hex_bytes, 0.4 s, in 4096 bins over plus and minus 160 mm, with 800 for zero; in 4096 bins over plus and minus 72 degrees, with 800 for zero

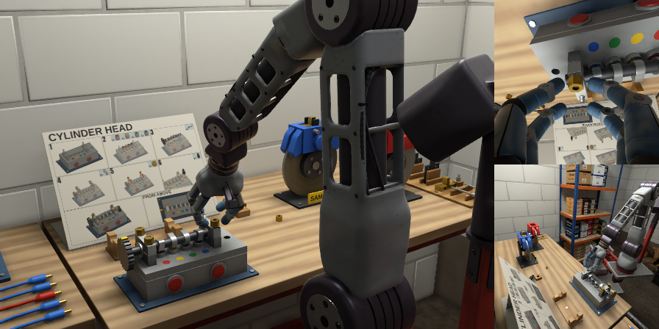R -77 450 1061, -18 87 45, -93 -1 -36, 28, tips 19 -22 147, 18 22 146, -18 21 147, -18 -21 147. Base. Camera 591, 0 30 95, 100 1 0

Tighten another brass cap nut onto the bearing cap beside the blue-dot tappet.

80C8327F97477FB681C69800800800800800800800800800800800800800800800
